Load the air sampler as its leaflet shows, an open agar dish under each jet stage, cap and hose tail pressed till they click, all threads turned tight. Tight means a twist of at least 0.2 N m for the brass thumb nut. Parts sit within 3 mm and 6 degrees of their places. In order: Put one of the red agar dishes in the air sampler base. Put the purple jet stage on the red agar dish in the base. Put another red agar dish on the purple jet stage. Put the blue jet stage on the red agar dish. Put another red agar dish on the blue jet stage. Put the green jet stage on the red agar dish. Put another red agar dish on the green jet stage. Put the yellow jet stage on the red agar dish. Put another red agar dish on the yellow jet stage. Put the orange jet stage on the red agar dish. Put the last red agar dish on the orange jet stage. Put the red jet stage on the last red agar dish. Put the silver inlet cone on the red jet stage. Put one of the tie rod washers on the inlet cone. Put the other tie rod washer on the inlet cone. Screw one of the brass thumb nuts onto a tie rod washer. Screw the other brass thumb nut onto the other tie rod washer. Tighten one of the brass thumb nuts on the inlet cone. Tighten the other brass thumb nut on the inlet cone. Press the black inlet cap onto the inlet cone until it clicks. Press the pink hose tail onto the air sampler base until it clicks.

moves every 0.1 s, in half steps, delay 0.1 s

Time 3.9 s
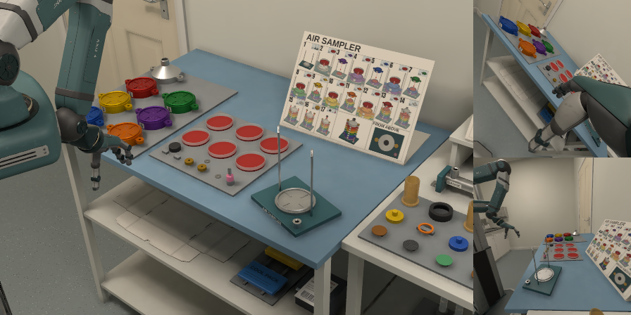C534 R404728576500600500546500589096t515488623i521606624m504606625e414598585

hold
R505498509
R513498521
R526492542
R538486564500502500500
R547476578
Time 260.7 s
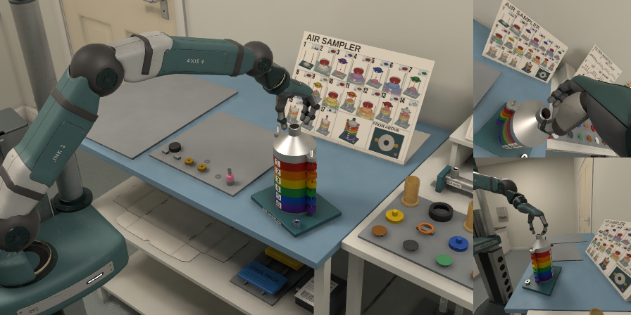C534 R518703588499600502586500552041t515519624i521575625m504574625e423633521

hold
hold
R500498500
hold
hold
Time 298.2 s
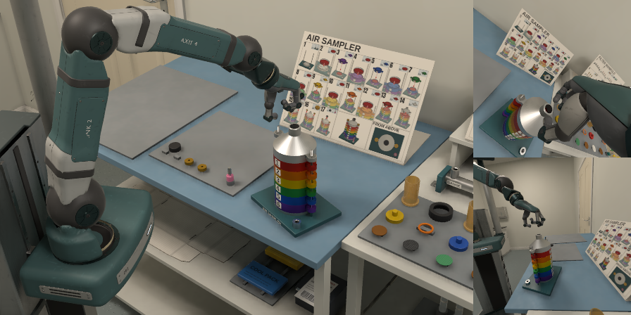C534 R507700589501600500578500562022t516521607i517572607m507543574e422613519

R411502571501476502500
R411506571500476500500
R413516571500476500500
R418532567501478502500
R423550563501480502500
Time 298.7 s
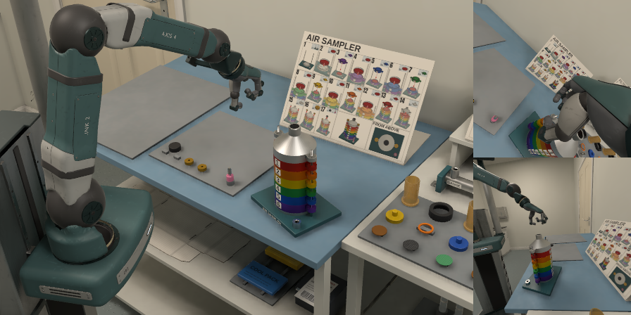C534 R485703607501600499563500577022t516521607i517572607m507543574e418613522

R428564558501482502500
R434574551500482500500
R439580548502484499500
R441582545502486499500
R441582545501486502500
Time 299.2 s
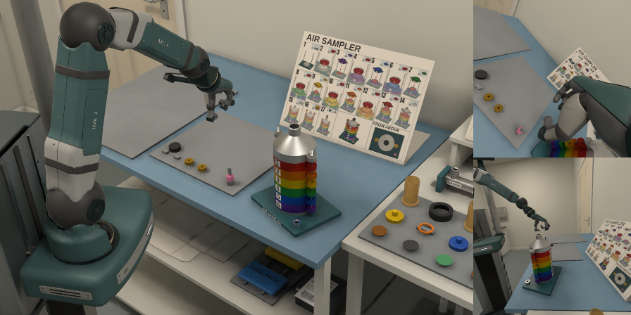C534 R469721620500600499550500586022t516521607i517572607m507544574e421617533

R443584545500486500500
R450588540500488500500
R459592531502490499500
R469596522502492499500
R481598512
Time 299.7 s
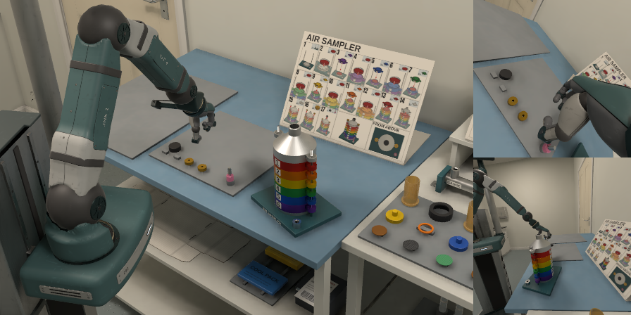C534 R457744630500600499540500591022t516521607i517572607m507544574e425627550

R491586505
R498564501
R499538498
hold
R500502500
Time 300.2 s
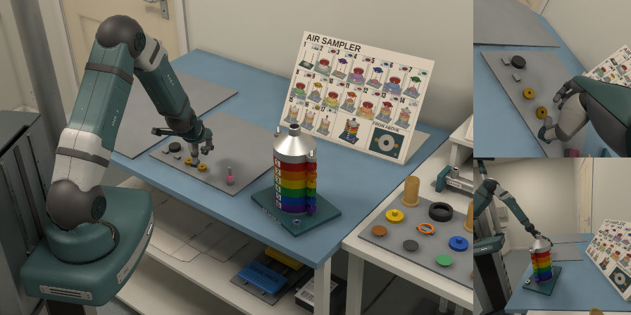C534 R455761631500600500539500592022t516521607i517572607m507544574e428635559

hold
hold
R499518502
R499536502
R499542502
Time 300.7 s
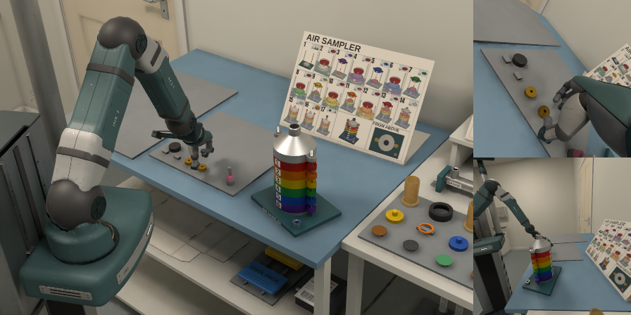C534 R455765631500600500539500592022t516521607i517572607m507544574e429637561

R501534502
R500520500
R499508498
hold
Rt501505500i501495501
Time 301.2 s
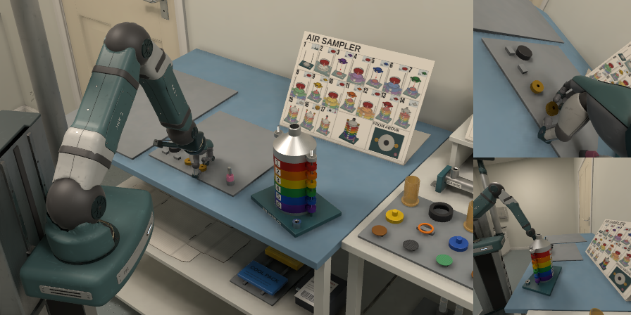C534 R455770632500600500539500592022t516521607i517572607m507544574e430640564

hold
Ri501495500
Rt500503500i500495500
Ri500495500
Rt500502500i500495500
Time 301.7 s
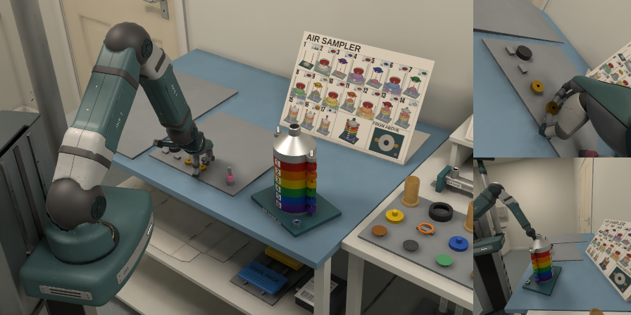C534 R455770632500600500539500592012t517527607i517565608m507543574e430640564

Rt500499499i500499499
Rt500501498i500498498m500500499
Rt500504498i501496498m500500497
hold
Rt501505499i501495498m500500497
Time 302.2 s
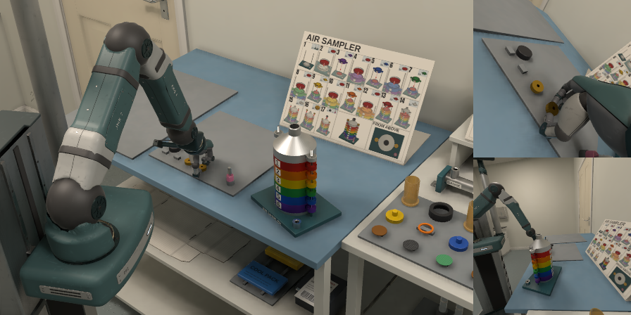C534 R455770632500600500539500592011t517528606i518564608m507544571e430640564

Ri501494498m500500497
Rm500500497
Rm500500497
hold
R500496500m500500497
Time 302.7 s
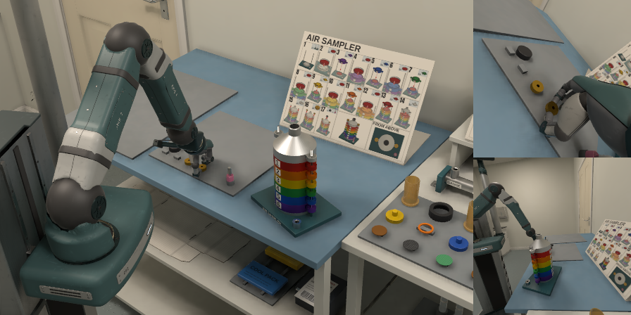C534 R455770632500600500539500592010t518529607i518564608m507544567e430640564

R500478500
R500452500m500500497
R499424498
R502402499
R507392496500502500500m500501499
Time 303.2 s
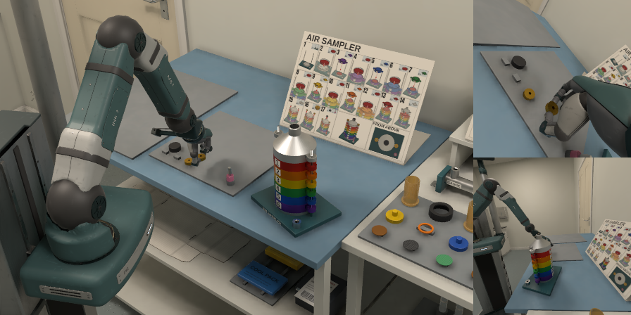C534 R455755632500600500539500592010t518529607i518564608m507544564e427631556

R514390491499504502500
R530396482498508501500
R545402476500512500500
R557408468500514500500
R565412466500514500500
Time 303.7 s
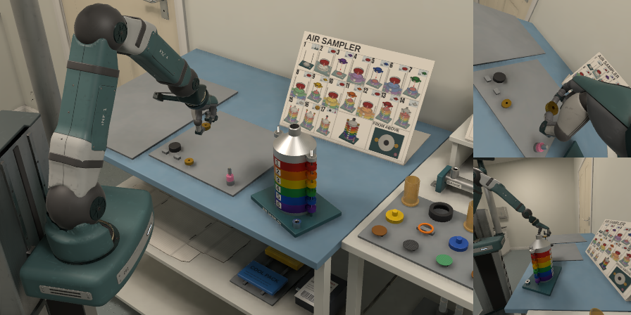C534 R464728627500600500547500588011t518529607i518564608m507545563e422620539

R567416465498516501500
R569416464500516500500
R569418460500516500500
R573422459500516500500
R582438454498518501500
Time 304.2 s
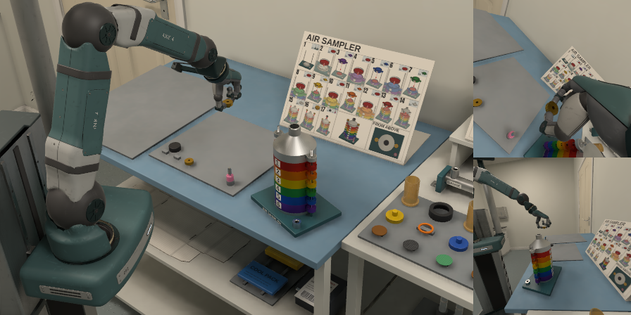C534 R481707617500600500559500581011t518529607i518564608m507545563e421615527

R591456449498520501500
R598476445500522500500
R598496445499522498500
R585530451499518498500
R566558461499514498500
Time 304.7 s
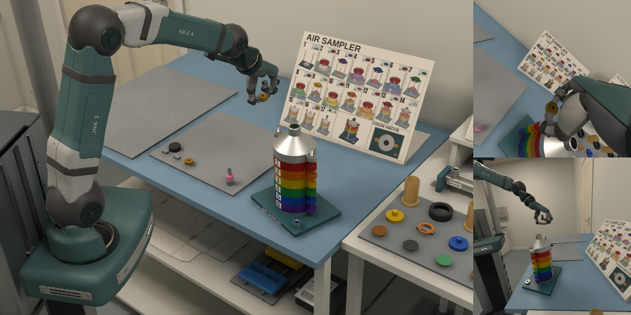C534 R504703605499600500573501568011t518529607i518564608m507545563e427616526

R539562476
R517550488
R505528494
R501510498
hold
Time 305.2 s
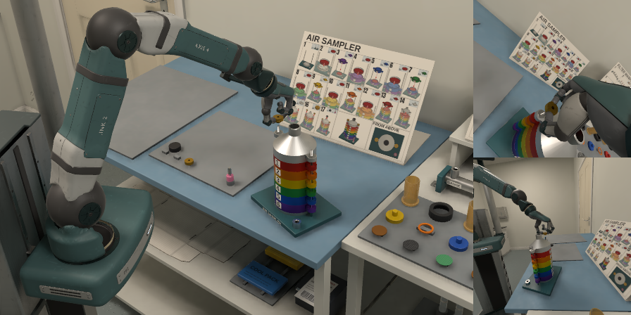C534 R509713602500600500575500566011t518529607i518564608m507545563e432619529

hold
R499500498500502500500
R501504498
R504506499
R502510499
R502510499
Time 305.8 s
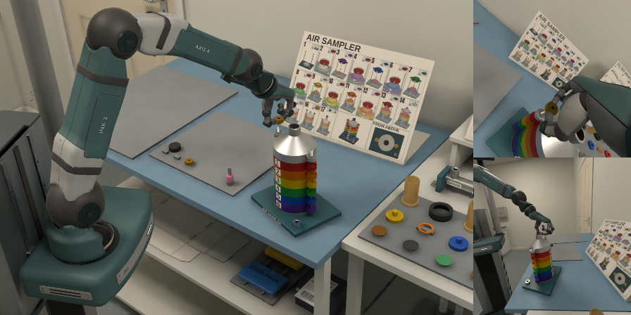C534 R510714601500600500575500566011t518529607i518564608m507545563e433619529

R499510498
R499508498
R500510500
R500510500t499503498i501493497
R500500500
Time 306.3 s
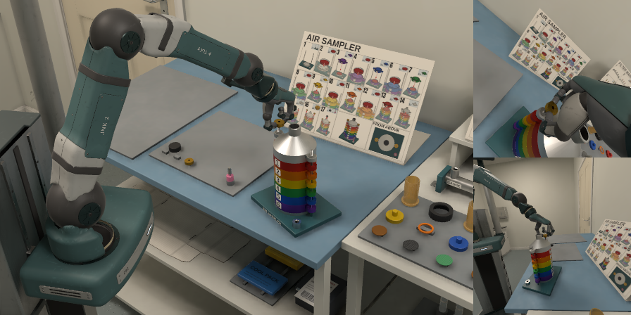C534 R510717601500600500575500566011t518529606i518564608m507545563e433620530

hold
hold
hold
hold
hold
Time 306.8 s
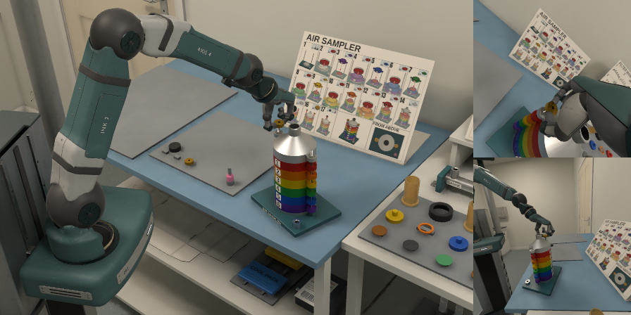C534 R510717601500600500575500566011t518529606i518564608m507545563e433619530

hold
R502500499
R504500501
R502500501
R501500502
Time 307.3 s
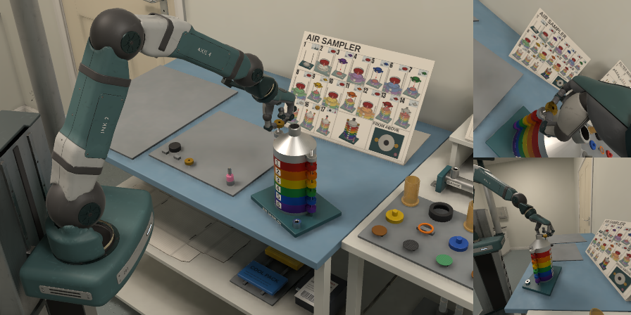C534 R510717601500600500575500566010t518529606i518563608m507545563e433620530

hold
R498500501
hold
R498502499
R499500496
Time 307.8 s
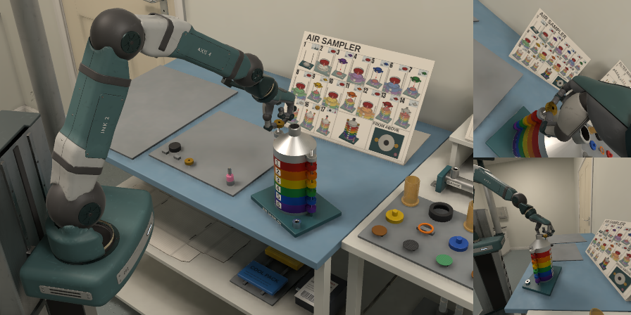C534 R510717601500600500575500566010t518529606i518564608m507545563e433619530

hold
R501498498500502500500
R504500499
hold
hold
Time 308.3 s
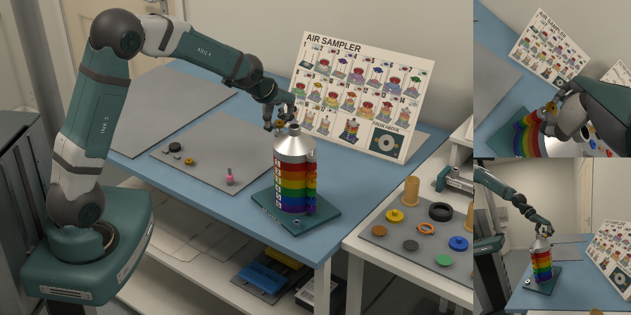C534 R510717601500600500576500565010t518529606i518564608m507545563e433619529

R502500501
hold
R501500502
hold
R498500501
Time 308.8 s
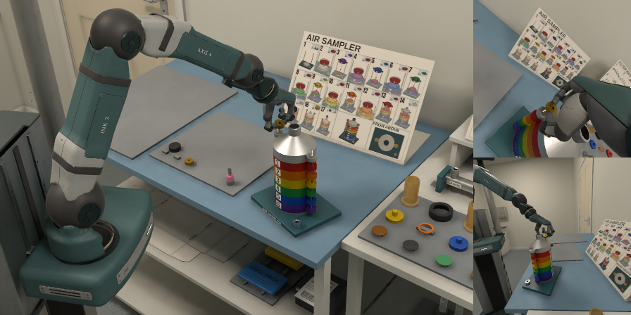C534 R510717601500600500576500565010t518529606i518563608m507545563e433619530

R500500500500500500500t498503499
hold
hold
hold
R500502500
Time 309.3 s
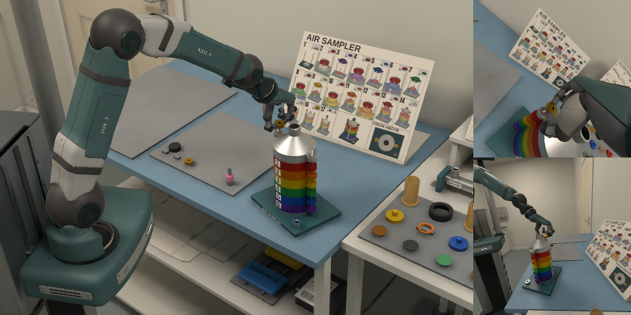C534 R510717601500600500576500565011t517528607i518563608m507545563e433619530

R500506500
R500510500
R500510500
R500500500
hold
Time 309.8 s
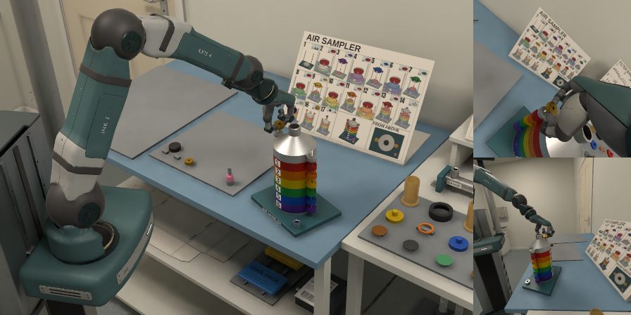C534 R510718601500600500576500565011t517528607i518563608m507545563e434620530

hold
hold
hold
hold
R502500499
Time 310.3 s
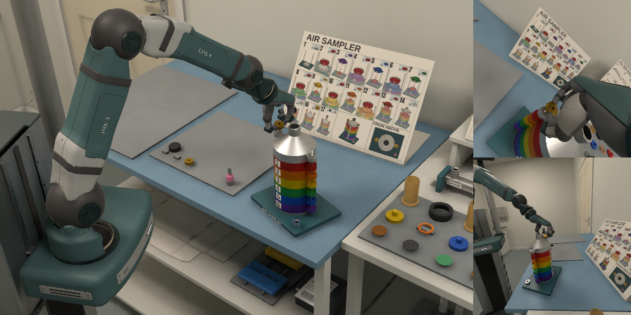C534 R510718601500600500576500565011t517528607i518563608m507545563e434620530

R502506499
R502514499
hold
R502510499500500500500
hold
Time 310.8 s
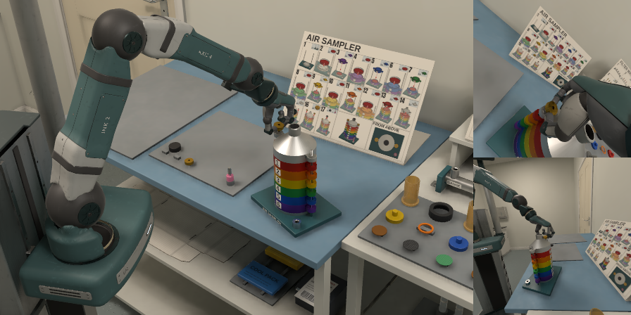C534 R510720601500600500576500565011t517528607i518563607m507545563e434620530

hold
R502500499
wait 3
Rt500503498i501495498
R501502502500498500500t500501499i500498499
R489502512500496500500t500499500i500501500
R475502520500492500500t499497500i499503500
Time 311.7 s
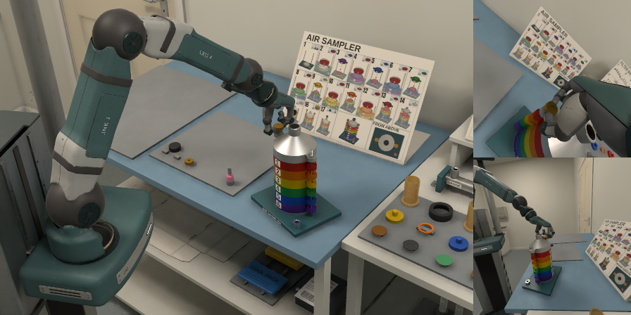C534 R509720602500600500575500566012t517527607i518564607m507545563e434620531

R470502511t500496501i500503500
R473500494t500497500i500503500m500500501
R493500485500502500500t500499499i500503500m500499505
R513500488500504500500t500501499m500499507
R524500484500506500500
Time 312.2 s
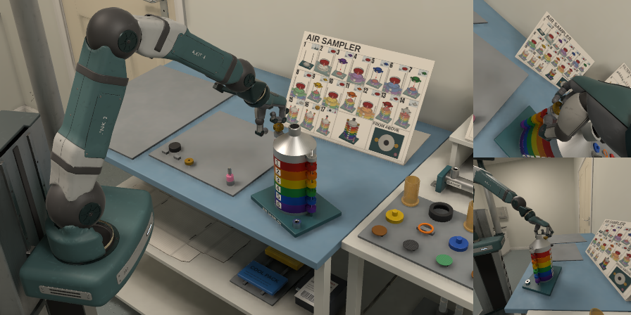C534 R506720602501600500574500568017t517524607i518569608m507544567e432619530

R526500475500508500500i499499500
R517500468500508500500
R512500471500506500500
R522498497i500497499
R535500525
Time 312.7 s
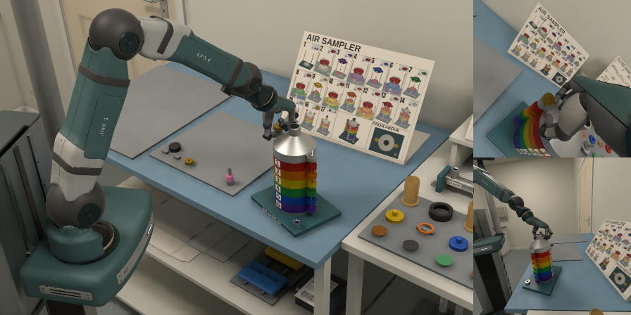C534 R511720597501600500577499564016t517525607i517568608m507544570e434619529

R521502527500498500500i500500499m500500502
R493500517500496500500i500501500m500500503
R476498516500494500500
R473500523500494500500
R482500531500494500500t503501499
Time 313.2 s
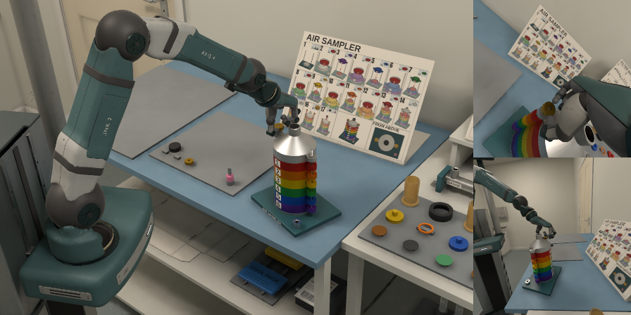C534 R510720602500600500575500567017t515524608i517568607m507544573e435621531

R488500531500494500500
R480500504t502502498
R469500474500500500500t501502498
R482498468502504499500t500501500m500500501
R509500481t499500500
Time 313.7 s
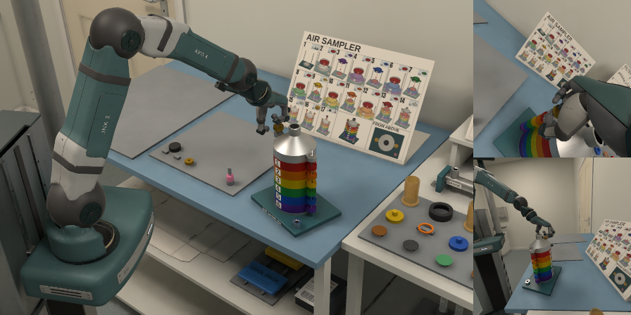C534 R505720602501600500573499568016t518526606i517569607m507544573e432619530

R524502484498506501500
R524500476499506502500
R515498468500508500500
R510500472i500497500
R523500499500504500500
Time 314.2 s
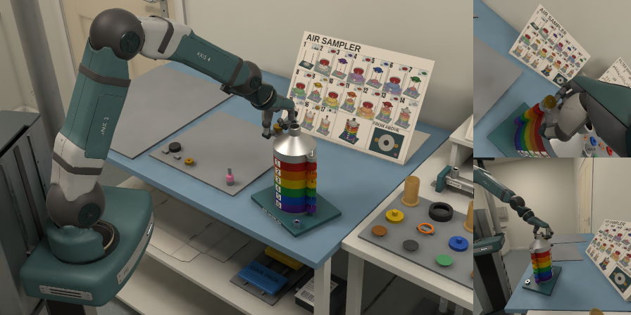C534 R509720597500600500577500564016t517525606i517569608m507544574e433619528

R537500524i500497500
R521502527500498500500i500499500
R493500517500496500500i500501500
R476498516501494498500
R476500524500494500500
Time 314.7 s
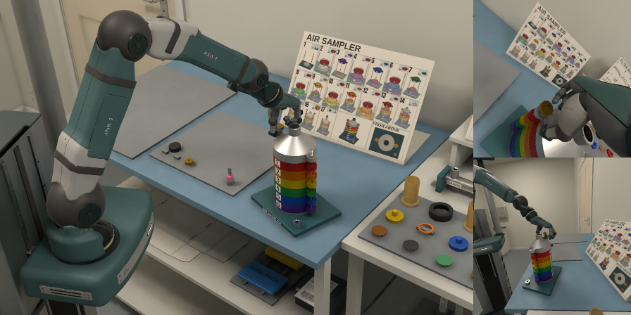C534 R511720601500600500576500565016t515525606i517568608m507544574e435621531

R483500532500494500500t503501500
R488500531500494500500
R478500503t502502499
R468500472t501502499
R482498468500502500500t500501500
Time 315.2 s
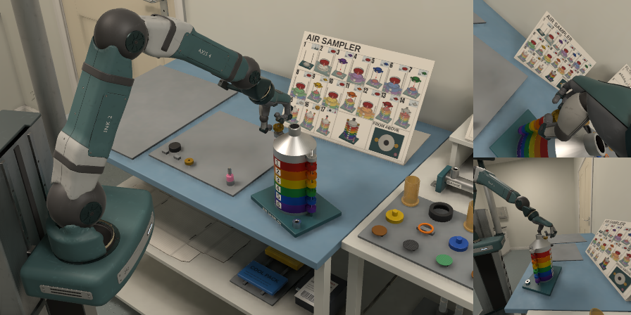C534 R505720604500600500573500568016t518525606i517569608m507544574e432619531

R507500483500504500500t499500500
R517502495
hold
Ri500498499
hold
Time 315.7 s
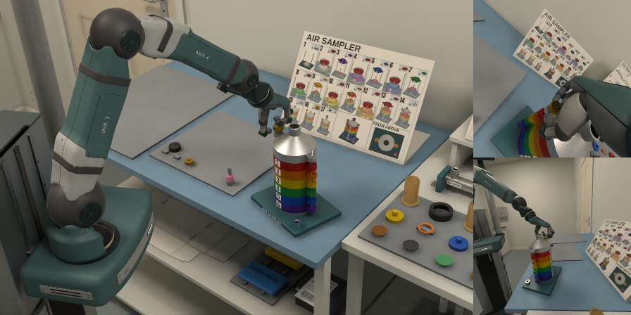C534 R507720601500600500574500567017t517526606i517571608m507544574e433619530

R501500498
R509500487500504500500i500497499
R514500479500506500500i500497499
R512500471500506500500i500496499
R510500472500506500500i500495499
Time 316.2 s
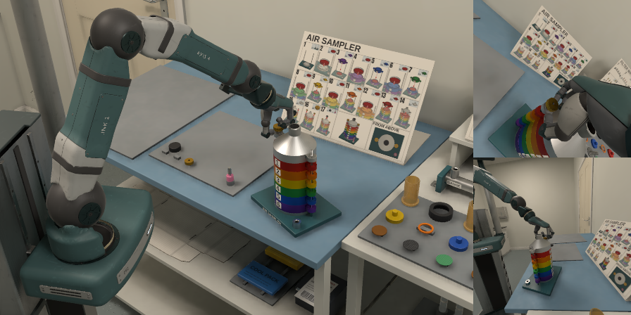C534 R509720598500600500576500565016t517525606i517570608m507544574e433619529

R522498497
R535500525
R521502529500498500500i500501500
R493500517500496500500i500502500
R476496516502494499500
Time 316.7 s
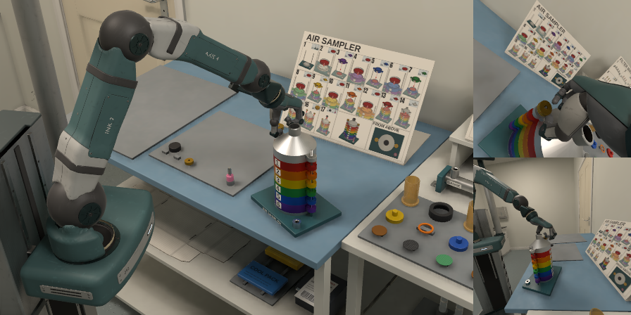C534 R513720601500600500576500565015t515525606i517567607m507544574e436621531

R474500525502494499500i500501501
R483502532500494500500
R490500528500494500500t503502499
R480500502
R468500472
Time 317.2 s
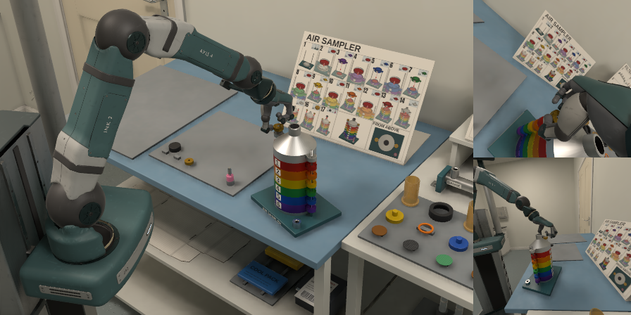C534 R508720606500600500573500568016t518525606i517568608m507544574e434621532

R482498468500502500500t500501500
R509498481500504500500t499500500
R525502486500506500500
R524502476500506500500i499499499
R515500468500506500500
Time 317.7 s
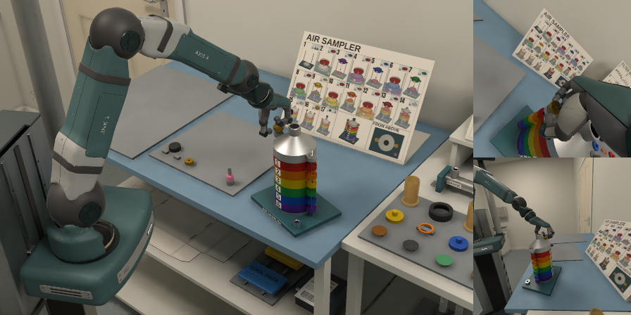C534 R508720600501600500575499566016t517526606i517571609m507544574e433619529

R510500472500506500500
R522500497i500497498
R536498522i500498499
R521500527
R493500519500496500500i500500501
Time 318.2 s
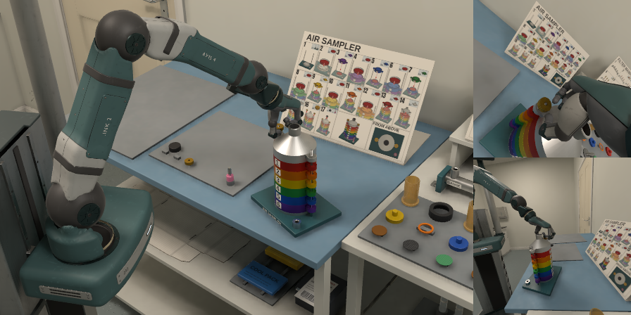C534 R514720600500600500577500564016t517525606i517568607m507544574e436621531

R476498516500494500500i500501501
R476500524500494500500
R483502532500494500500t503500500
R488500531500494500500
R478500503t502502499
